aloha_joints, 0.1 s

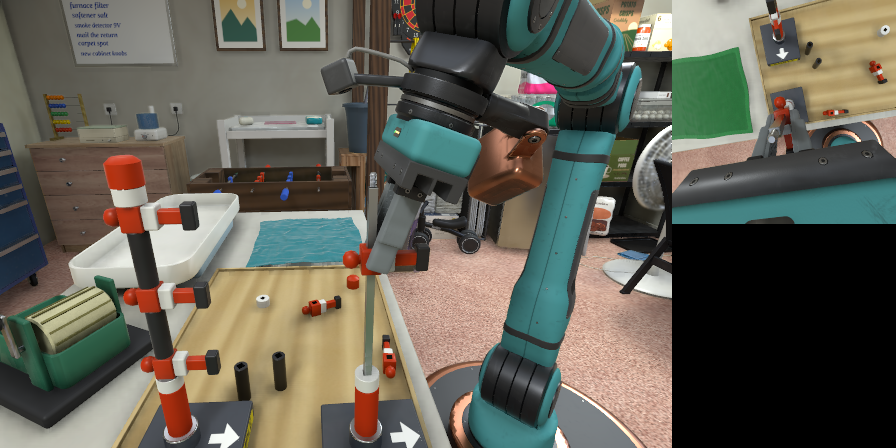R joints -35 -17 103 -13 80 -137, 473 227 277, 33 -4 -94, -13 -99 0, 18. Camera 572 512 417, -19 -92 -35, -98 20 -1
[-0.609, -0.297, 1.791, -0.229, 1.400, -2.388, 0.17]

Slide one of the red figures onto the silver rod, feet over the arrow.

[-0.607, -0.307, 1.901, -0.232, 1.303, -2.366, 0.10]
